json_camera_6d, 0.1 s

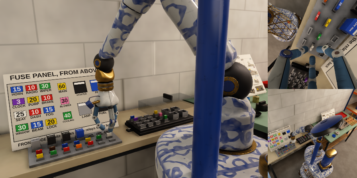R -100 148 800, 3 97 22, -46 -18 87, 25, tips 0 -21 147, 18 10 146, -18 10 147. Base. Camera 376, -3 -97 -22
{"arm": {"position": [-0.100, 0.148, 0.800], "rotation": [-0.887, 0.133, -0.443, -0.461, -0.184, 0.868], "gripper": 0.025, "thumb": [0.000, -0.021, 0.147], "index": [0.018, 0.010, 0.146], "middle": [-0.018, 0.010, 0.147]}, "base": [0.000, 0.000, 0.000]}

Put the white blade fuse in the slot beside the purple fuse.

{"arm": {"position": [-0.100, 0.154, 0.802], "rotation": [-0.883, 0.135, -0.450, -0.469, -0.182, 0.864], "gripper": 0.019, "thumb": [0.000, -0.015, 0.147], "index": [0.014, 0.008, 0.146], "middle": [-0.014, 0.008, 0.147]}, "base": [0.000, 0.000, 0.000]}
